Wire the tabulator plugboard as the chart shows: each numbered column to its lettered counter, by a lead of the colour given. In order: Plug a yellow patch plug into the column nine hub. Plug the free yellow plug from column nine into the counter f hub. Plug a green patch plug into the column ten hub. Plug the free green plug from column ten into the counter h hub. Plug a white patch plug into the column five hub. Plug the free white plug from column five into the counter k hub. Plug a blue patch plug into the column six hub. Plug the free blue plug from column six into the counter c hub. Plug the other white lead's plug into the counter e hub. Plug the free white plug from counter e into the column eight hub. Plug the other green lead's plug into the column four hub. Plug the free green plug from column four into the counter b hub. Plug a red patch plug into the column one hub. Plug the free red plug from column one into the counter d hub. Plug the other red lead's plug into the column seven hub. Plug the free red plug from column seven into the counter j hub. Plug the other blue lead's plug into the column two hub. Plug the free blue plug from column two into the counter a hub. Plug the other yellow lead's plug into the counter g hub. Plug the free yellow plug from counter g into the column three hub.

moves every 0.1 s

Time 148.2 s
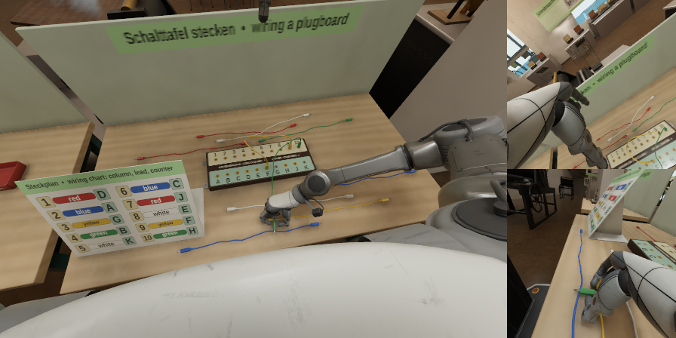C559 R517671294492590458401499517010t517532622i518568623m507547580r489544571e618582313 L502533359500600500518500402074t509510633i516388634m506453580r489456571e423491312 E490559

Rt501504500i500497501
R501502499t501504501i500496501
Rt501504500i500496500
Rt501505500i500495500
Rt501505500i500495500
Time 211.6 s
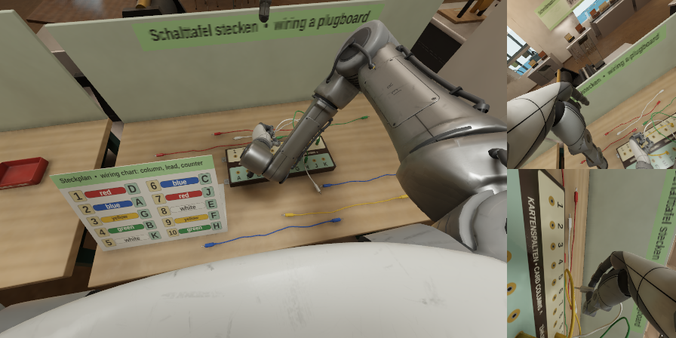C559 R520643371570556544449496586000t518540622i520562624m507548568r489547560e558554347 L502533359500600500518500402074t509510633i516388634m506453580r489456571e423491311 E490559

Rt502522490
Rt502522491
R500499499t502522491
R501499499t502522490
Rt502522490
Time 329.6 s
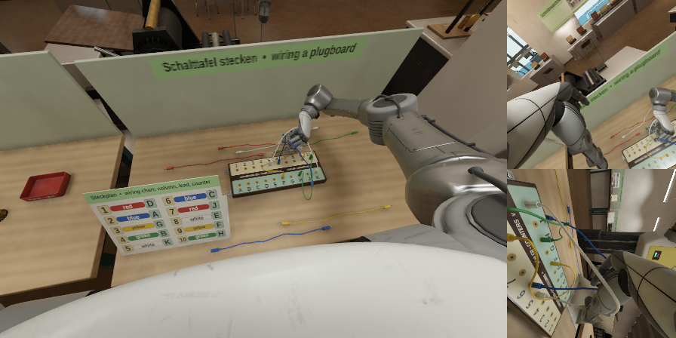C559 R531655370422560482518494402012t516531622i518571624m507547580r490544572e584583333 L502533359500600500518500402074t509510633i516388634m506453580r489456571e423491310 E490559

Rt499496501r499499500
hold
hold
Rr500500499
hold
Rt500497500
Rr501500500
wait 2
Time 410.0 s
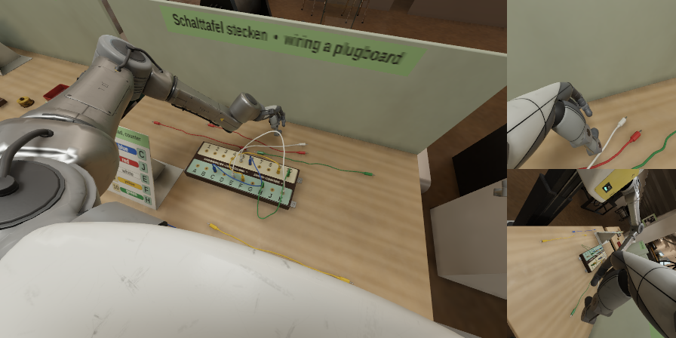C559 R634591290501595532400500503012t516531622i518571624m507547580r489544572e646519196 L531650388550585482467500406014t516470622i518428624m507453580r489456571e425563352 E519559

R472480509489498499500 L535513484499473496500e528543494
R476485508492498500500 L533516486500476496500e530550489
R485491503 L527519489501484497500e528546487
L520519492501492499500e522536488
R498498499500500500500 L511512495e514522492
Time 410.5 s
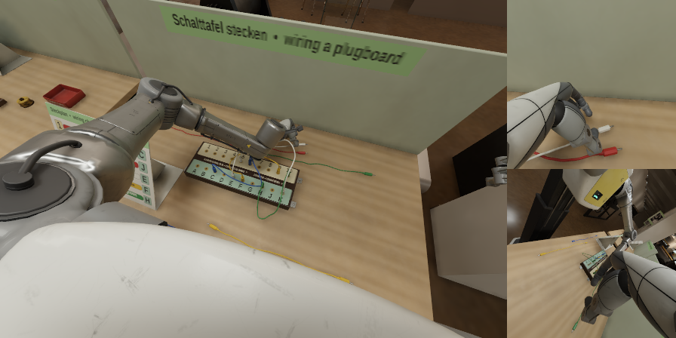C559 R625585292500598520400500500012t516531622i518571624m507547580r489544572e648523202 L546659382557582500502499400014t516470622i518428624m507453580r489456571e437584347 E519559

L504504498e506510496
L500500500e503503499
Le503501500
hold
hold
hold
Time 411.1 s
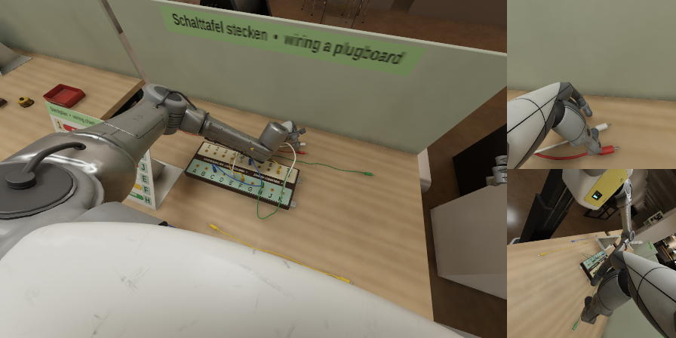C559 R625585292500598520400500500012t516531622i518571624m507547580r489544572e649523202 L548660382557582501502500400014t516470622i518428624m507453580r489456571e438586346 E519559

hold
R498500498 L500499500
hold
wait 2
L500500500
L501501501
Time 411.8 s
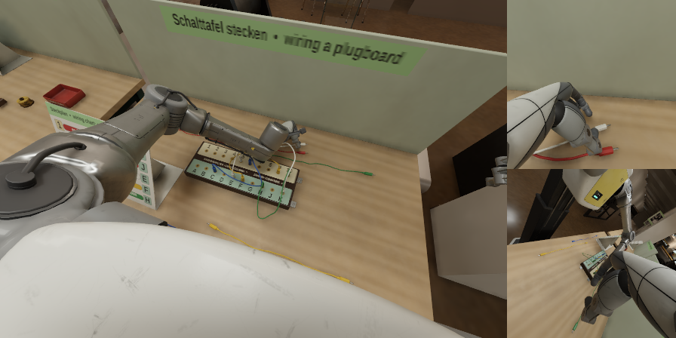C559 R625585292500598520400500500012t516531622i518571624m507547580r489544572e648523202 L548661383557582501502500400014t516470622i518428624m507453580r489456571e439586346 E519559

L503502501500499499500
L503502501
L503502501
L503502501
L503503501501499500500
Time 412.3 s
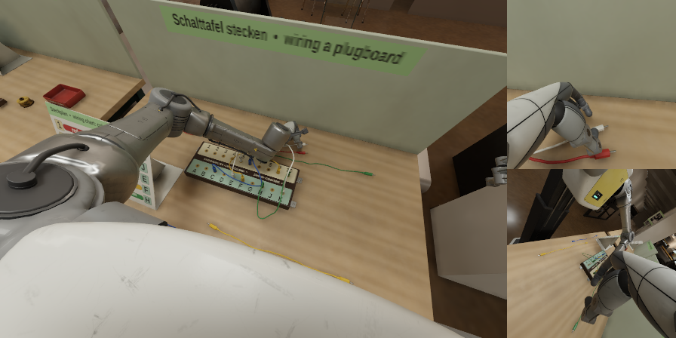C559 R625585292500598520400500500012t516531622i518571624m507547580r489544572e648523202 L551662384558582501503500400014t516470622i518428624m507453580r489456571e441588345 E519559

L502504501
L502504501500499500500
L502503501500499500500
L502503501
L502504500
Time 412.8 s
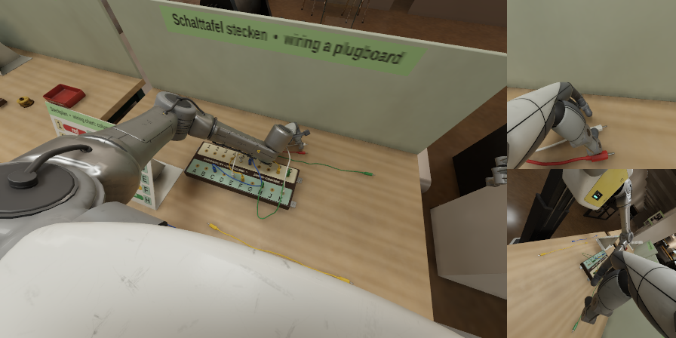C559 R625585292500598520400500500012t516531622i518571624m507547580r489544572e648523202 L552665385558582502504500400014t516470622i518428624m507453580r489456571e444590344 E519559

L501504500
L500504500
L500504500
L501505500e507502499
L501505500
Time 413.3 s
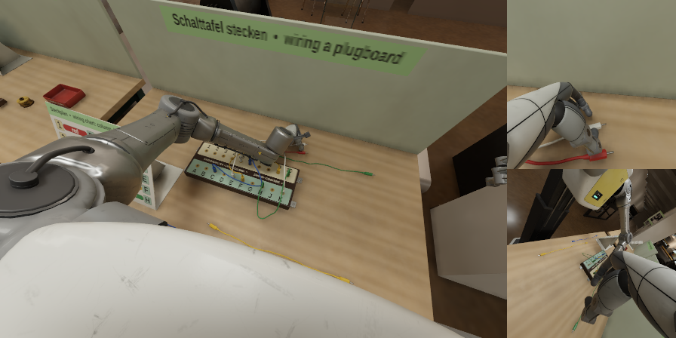C559 R625585292500598520400500500012t516531622i518571624m507547580r489544572e648523202 L553668385558582503504500400014t516470622i518428624m507453580r489456571e446592343 E519559

L501504500
L500504500
L499504500e502510494
L498503500e501512493
L498502499e501510494
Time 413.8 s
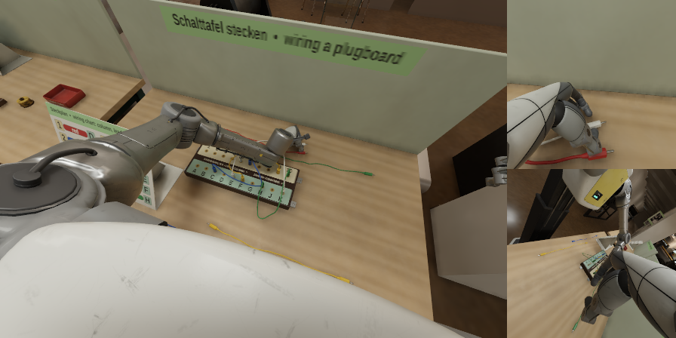C559 R625585292500598520400500500012t516531622i518571624m507547580r489544572e648523202 L554670385558582503504500400014t516470622i518428624m507453580r489456571e446595341 E519559

L499502499
L499502499
L499499499
hold
hold
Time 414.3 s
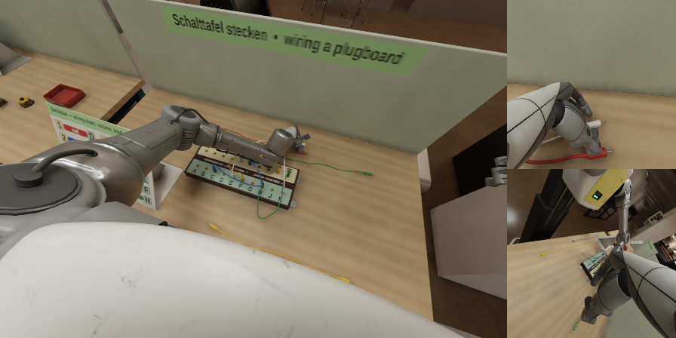C559 R625585292500598520400500500012t516531622i518571624m507547580r489544572e648523202 L554670385558582502504500400014t516470622i518428624m507453580r489456571e446596341 E519559

hold
hold
hold
hold
L500501500
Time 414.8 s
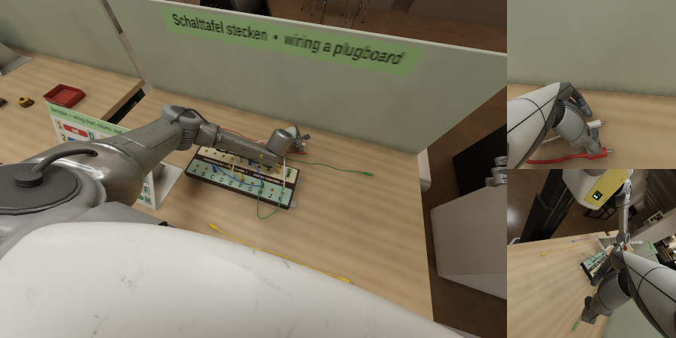C559 R625585292500598520400500500012t516531622i518571624m507547580r489544572e648523202 L554671385558582502504500400014t516470622i518428624m507453580r489456571e446596341 E519559

L500501500501499500500t500498500i500502500
L499501499t501495500i500505500
Lt501495500
Lt501495500i501505500
Lt501495500i501505500
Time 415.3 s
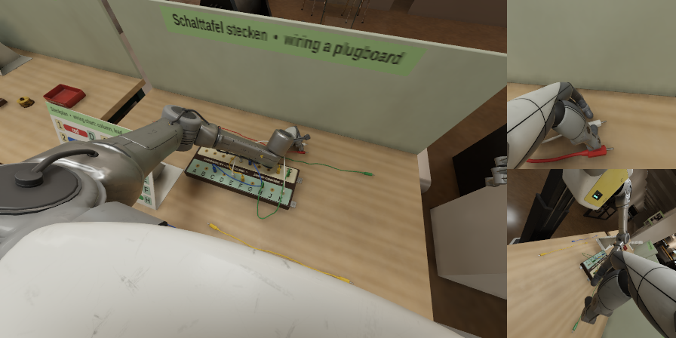C559 R625585292500598520400500500012t516531622i518571624m507547580r489544572e649523202 L554671385557582503505500400004t517464622i519434624m507453580r489456571e446597340 E519559

Lt501495500i501505500
Lt501495500i500505500
Lt500501500i500505500
L499499500500500500500t500497499i500503498
Lt501492497i502507496m500500497r500500498
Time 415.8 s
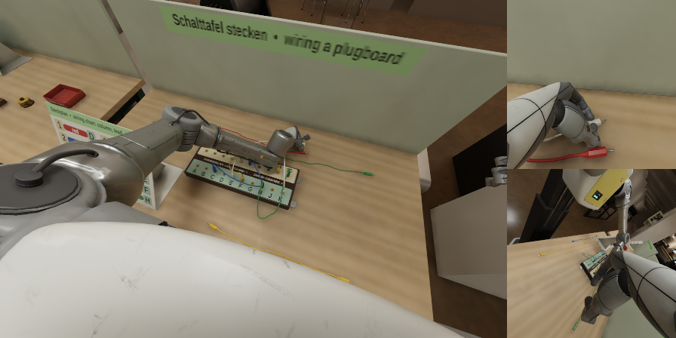C559 R625585292500598520400500500012t516531622i518571624m507547580r489544572e649523202 L554671385557582503505500400000t518461622i519438624m507453580r489456571e446597340 E519559

Lt501486495i502511494r500500497
L499499499t501486494i502512494m500500496r500500497
Lt501490496i501508496m500500497r500500497
Lt501494498i501505498m500500497r500500497
Lm500500497r500500497
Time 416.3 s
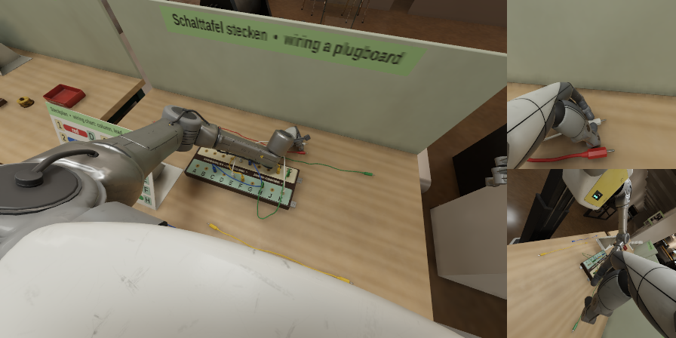C559 R625585292500598520400500500012t516531622i518571624m507547580r489544572e648523202 L554671385557582503505500400000t518460622i519438624m507453575r489456566e446597340 E519559

Lm500500497r500499497
Lm500500497r500499497
hold
Lm500500497r500499497
hold
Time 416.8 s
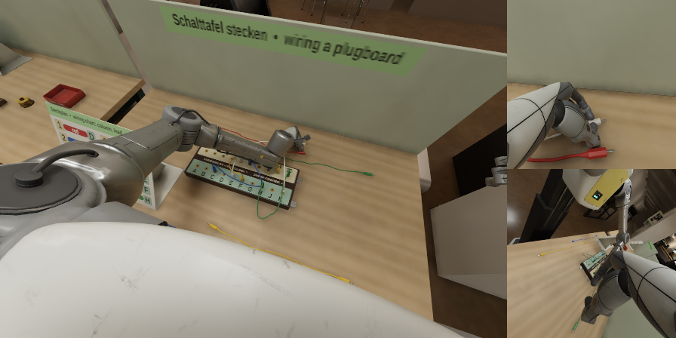C559 R625585292500598520400500500012t516531622i518571624m507547580r489544572e648523202 L554671385557582503505500400000t518460622i520438624m507453570r489455561e446597340 E519559

L498499500
Lm500499498r500499499
hold
hold
L499491499
L498481499
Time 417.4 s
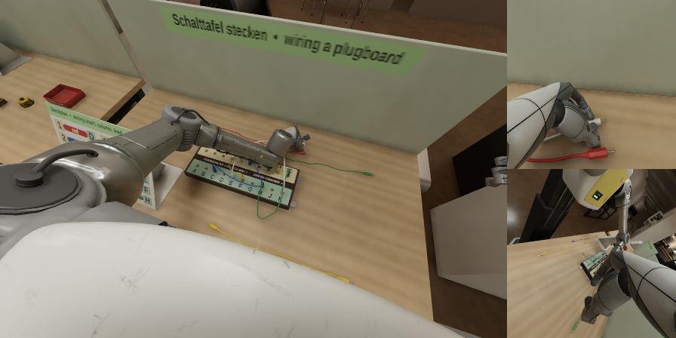C559 R625585292500598520400500500012t516531622i518571624m507547580r489544572e648523202 L554670385557582503505500400000t518460622i520438624m507452568r489454560e446597340 E519559

L497470498e494482511
L496463497500500501500e493475514
L497454496500502505500t501493497m500499500e497463519
L496447495499503510500t501491497i501507497e501451522
L496441495499503513500t501490496i501508496e506443522
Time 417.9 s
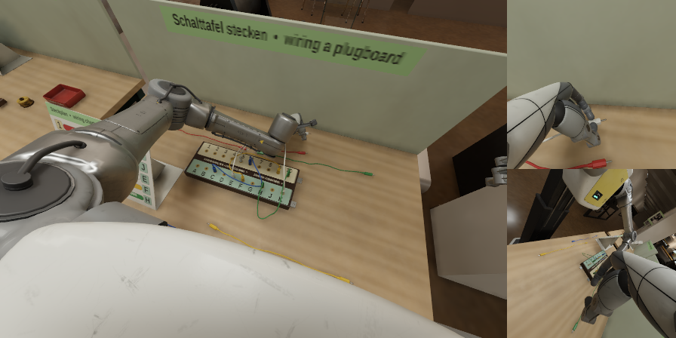C559 R625585292500598520400500500012t516531622i518571624m507547580r489544572e649523202 L552649384552585502504501400000t518460622i520438624m507451568r489454560e442580349 E519559

L495439494499504515500t501489495i501509495e510438520
L494439491500505517500t501488494i501511494e512436516
L492440489500505519500t501486494i502512493e514437511
L487442485500505523500t501486494e519434507
L482447479500506526500t501486494i502512494
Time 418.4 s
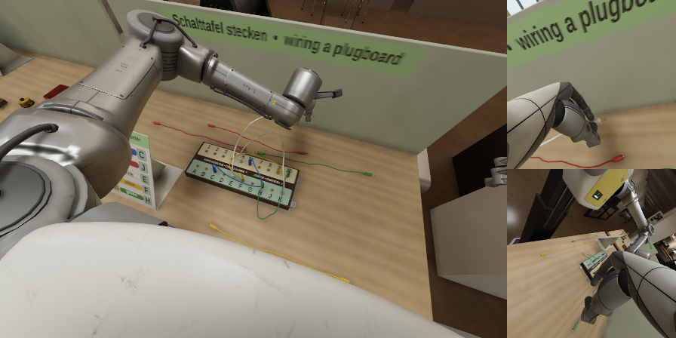C559 R625586292500598520400500500012t516531622i518571624m507547580r489544572e649523202 L547619379523597500496501400000t518460622i519438624m507451568r489454560e447548356 E519559

L476458472501507529500t501486494
L471470467502508531500t501486494
L467485463504508532500t501486494e528465494
L465497461504507532500t501486494e532473493
L467507463505507531500t501486494e538484492
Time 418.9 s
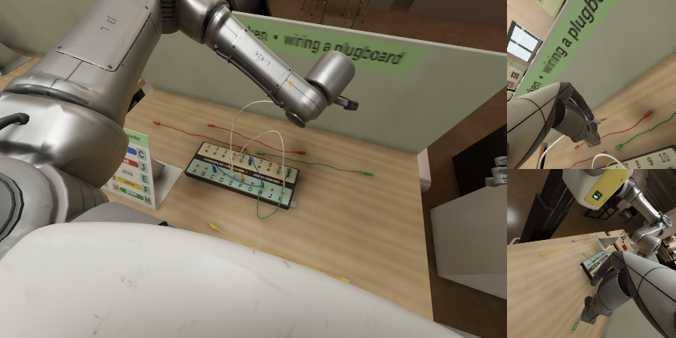C559 R625585292500598520400500500012t516531622i518571624m507547580r489544572e648523202 L530606362471596506482501402000t518460622i519438624m507451568r489454560e458526354 E519559

L471514466506507531500t501486494e550481487
L476523471506507531500t501486494e565478479
L481530477507507530500t501486494e576487471
L486541483508506527500t501486494e568515475
L489551487507505522500t501486494e556542480
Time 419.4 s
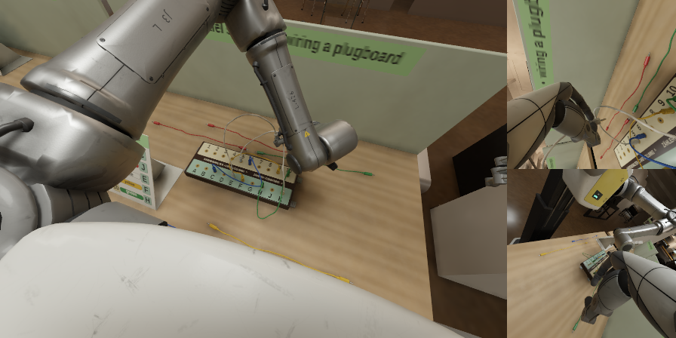C559 R624585292500598520400500500012t516531622i518571624m507547580r489544572e648523203 L516619350429567524469501405000t518460622i519438624m507451568r489454560e489522344 E519559

L491552491504503513500t501486494
L494546495t502486494i503513493e513547497
L496538497t502486494e502540502
L497529498t501486494
L498516498t501486494
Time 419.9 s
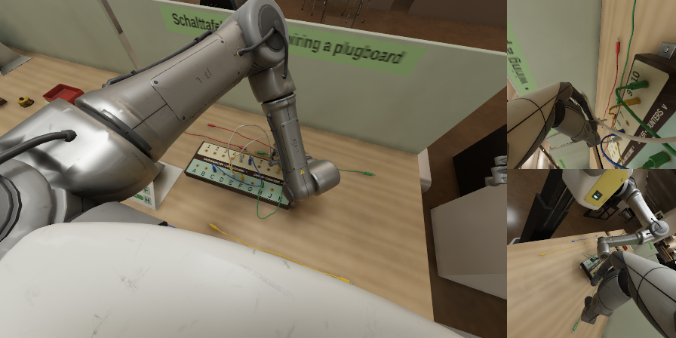C559 R624585292500598520400500500012t516531622i518571624m507547580r489544572e648523202 L514641347422557527467500406000t518460622i521438624m507451568r489454560e498543341 E519559

Lt501487495i500512494
Lt501492497i500508496
Lt500494498i500506498
Lt501493497i501506497
Lt501493497
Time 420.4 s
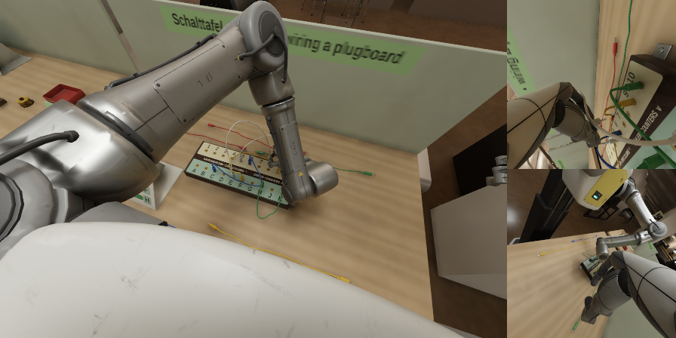C559 R624585292500598520400500500012t516531622i518571624m507547580r489544572e648523202 L514643347423557528467500406000t518460623i519438624m507451568r489454560e497544341 E519559

Lt501493497
hold
hold
hold
L499508500500500501500
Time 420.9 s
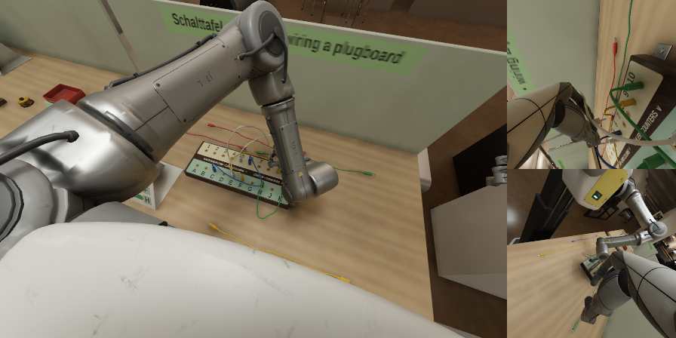C559 R624585292500598520400500500012t516531622i518571624m507547580r489544572e648523202 L514642347423557528467500406000t518460622i519438624m507451568r489454560e497544341 E519559

L498517500500500502500
L498520500500500502500
L497518500500500502500
L498516499
L498515499
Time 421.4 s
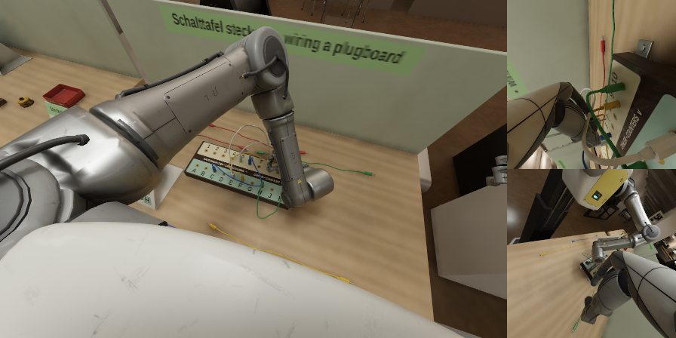C559 R624585292500598520400500500012t516531622i518571624m507547580r489544572e648523202 L513652347420554527467499406000t518460622i519438624m507451568r489454560e499553339 E519559

L498511499500501500500
L498507499
L499505499
L499505500
L499504500t501492497i502507497
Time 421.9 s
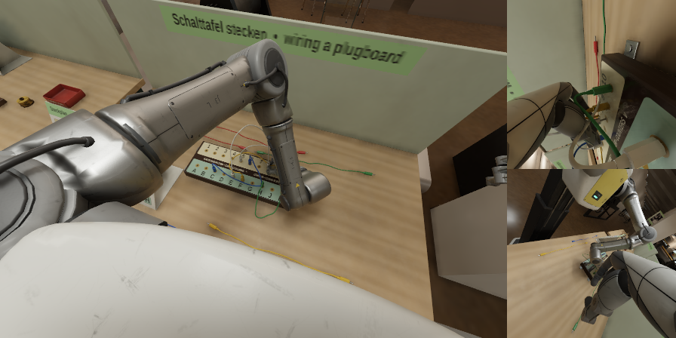C559 R624585292500598520400500500012t516531622i518571624m507547580r489544572e648523203 L513656347421554528466499406000t518460622i519438623m507451567r489454560e499557339 E519559

L499503499t501491497i502509497
L499503499t501489496i502510495
Lt501488496i501511495e505501496
Lt501487495i501512494
Lt501485494i502514493
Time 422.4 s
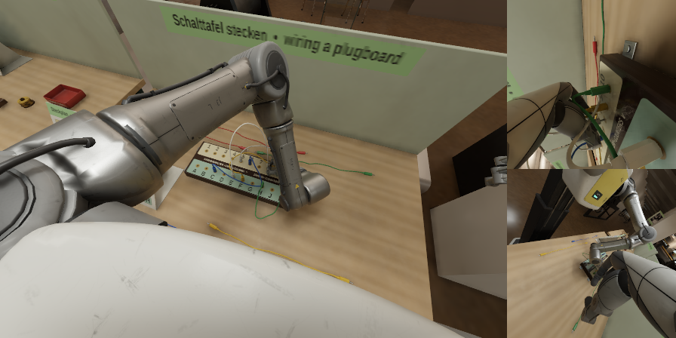C559 R624586292500598520400500500012t516531622i518571624m507547580r489544572e648523203 L513658348421555528466499406000t518460623i519438624m507451567r489454560e500557338 E519559

Lt502485494
Lt502485494
Lt502478490i504520489
L499503499t503477489i505521487
L499505499t503476489
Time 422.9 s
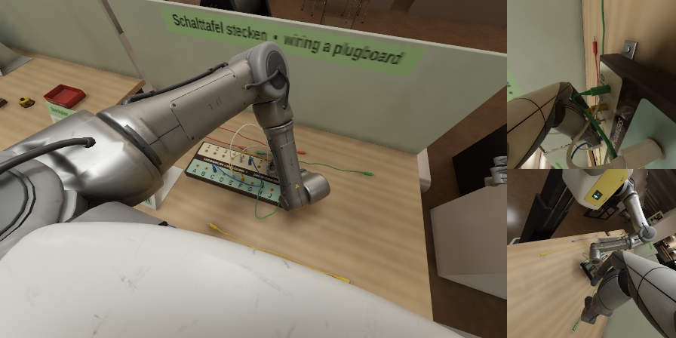C559 R624586293500598520400500500012t516531622i518571624m507547580r489544572e648523203 L514658348421555528466499406000t518460623i519439624m507451567r489454560e500557338 E519559

L499507499t503476489i505522487
L499508500t503476488
L499510500t503476488
L498511500t503476488
L498511500t503476489
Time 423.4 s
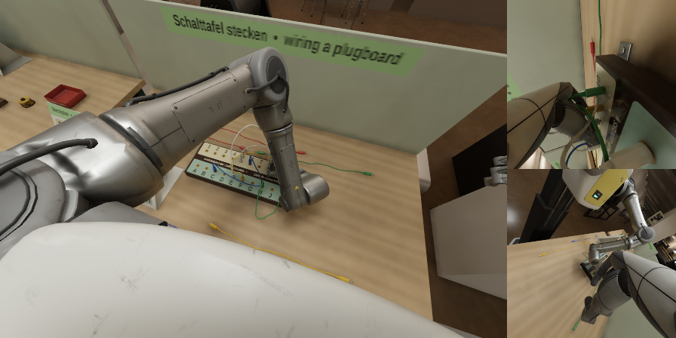C559 R625586293500598520400500500012t516531622i518571624m507547580r489544572e649523204 L514660348421555528466499406000t518460623i519439624m507451568r489454560e500559339 E519559

Lt503476489
Lt503476489
L498505500t503476489
L498502500t503476489
Lt503476489
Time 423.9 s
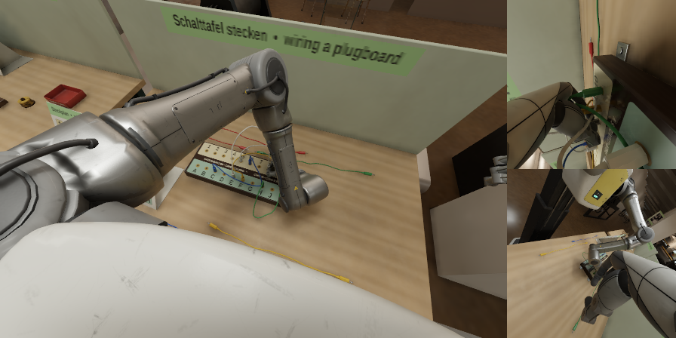C559 R625586293500598520400500500012t516531622i518571624m507547580r489544572e649524204 L514661348421555528466499406000t518460623i519439624m507451568r489454560e500560339 E519559

L498501500t503476489
Lt503476488
Lt503476488
L499499499500500500500t503476488
Lt503476488
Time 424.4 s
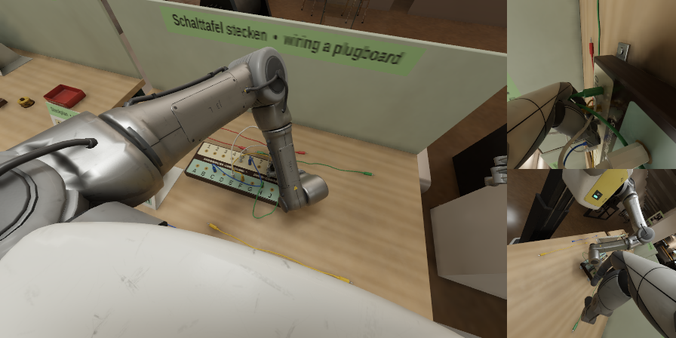C559 R624585293500598520400500500012t516531622i518571624m507547580r489544572e648523203 L514660347422556528466499406000t518460623i519439624m507451568r489454560e500559338 E519559

L499500500t503476488
Lt503476488
Lt503476488
L499499499500500500500t503476488
Lt503476488
Lt503476488
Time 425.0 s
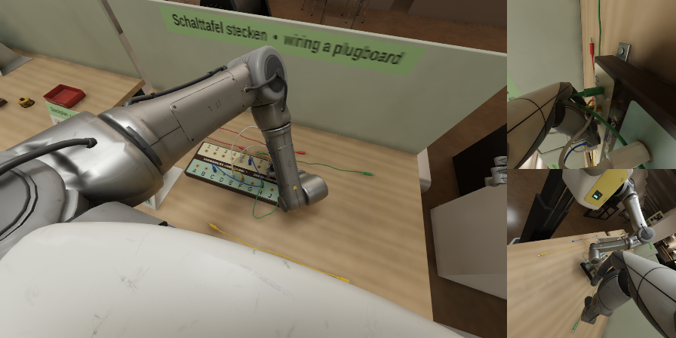C559 R624585292500598520400500500012t516531622i518571624m507547580r489544572e648523203 L514660347422557528465499406000t518460623i519439624m507451568r489454560e499559338 E519559

Lt503476488
Lt503477489i505521487r500500501
Lt501486493i502512492m500501503r500501504
Lt499501498i500499498m500501504r500501507
Lt499509499i499491500m500500507r500502509
Lt499510500i499490501m500501507r500502507
L499500500t498510501i499492501m500500506
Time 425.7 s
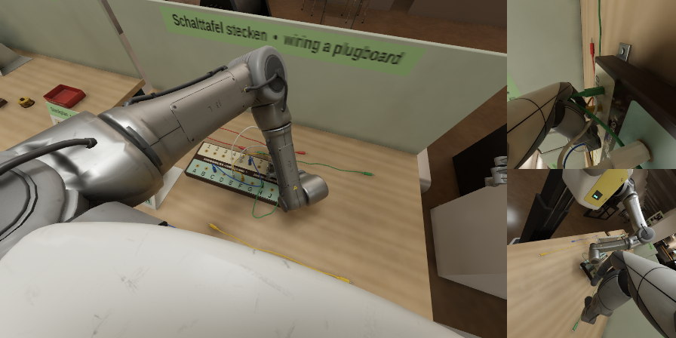C559 R624585292500598520400500500012t516531622i518571624m507547580r489544572e648523203 L514660347422556528466499406009t517467622i518431624m507453574r489456570e499559338 E519559

Lt499507500i500498500m500500505
Lm500499509
L499498500
L501491499501499503500t500499500m500499507
L503481499
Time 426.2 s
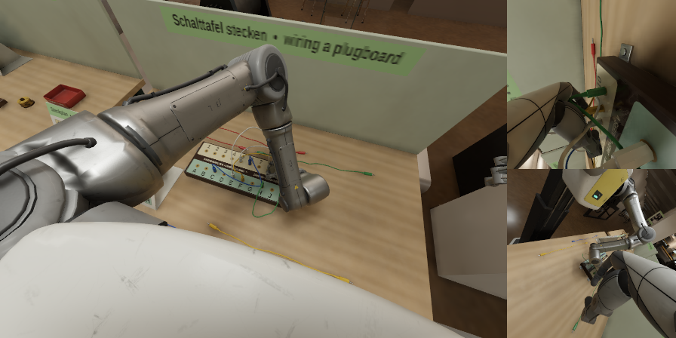C559 R624585292500598520400500500012t516531622i518571624m507547580r489544572e648523203 L514658347421555528466499406016t516473622i518429624m507453584r489457571e500558338 E519559

L505469499t501498500m500499501
L504458500t500498500m500499497
L501450503500499500500m500499496e497460506
L494448509500495499500t500498500m500501498e488456509
L486455518499485495500m500501498e477458513
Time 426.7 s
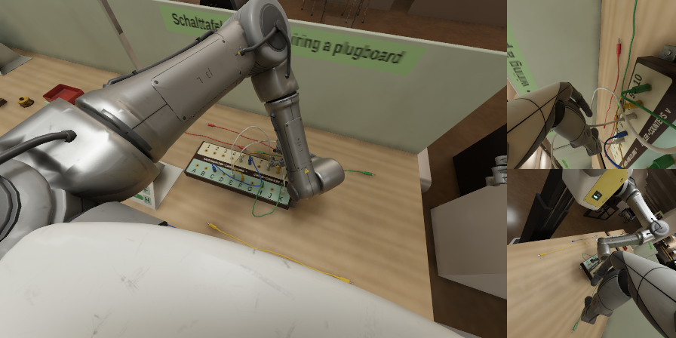C559 R624585292500598520400500500012t516531622i518571624m507547580r489544572e648523202 L515636348421555526468499405014t516470622i518429624m507452582r489457571e497540342 E519559

L478465526498475492500e475458511
L473478531498471490500e471472512
L471487533500471489500e461485516
L468494534501471489500e460496516
L467500534502471489500e461501514
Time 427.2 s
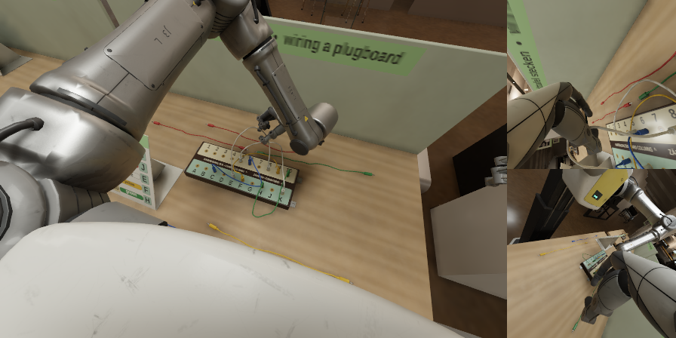C559 R624585292500598520400500500012t516531622i518571624m507547580r489544572e648523202 L502627363430570487517499402013t516469622i518429624m507453581r489457571e478527349 E519559

L469505530504472490500e467506511
L473510526505472490500
L478517521506472491500
L481523517507472491500
L484530513508473492500
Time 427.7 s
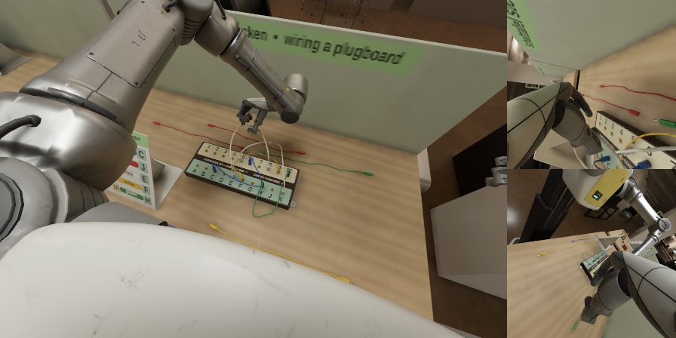C559 R625585292500598520400500500012t516531622i518571624m507547580r489544572e648523202 L490635375458583463565499424013t516469622i518429624m507453581r489457571e463533354 E519559

L487535509508474493500
L488537504508475494500
L490535501507479496500
L493532498505488498500
L495525497
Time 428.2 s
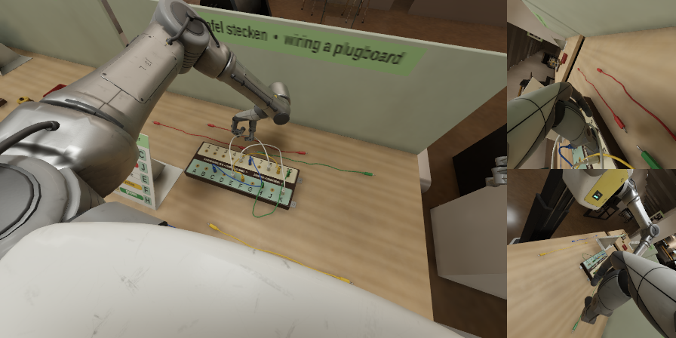C559 R625585292500598520400500500012t516531622i518571624m507547580r489544572e648523202 L486654378481590461589500455013t516469622i518429624m507453581r489457571e459549355 E519559

L497513497501499499500
hold
hold
hold
hold
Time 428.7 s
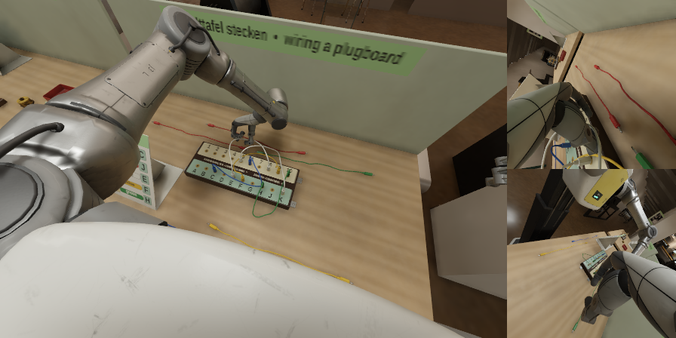C559 R625585292500598520400500500012t516531622i518571624m507547580r489544572e648523202 L486657377482591462590500456013t516469622i518429624m507453581r489457571e459551355 E519559

L501485503
L502470506
L502456506
L500449504
L499445502500498500500
